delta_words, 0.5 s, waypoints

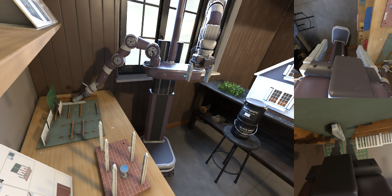R -521 560 932, -77 55 -33, 40 0 -92, 22. L 293 204 671, 0 100 0, -99 0 -14, 94. Base. Camera 1448, 5 46 89, 99 -11 0

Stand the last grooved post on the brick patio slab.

R left 27 down 22 near 13 tipaway 0 L right 1 B500500500
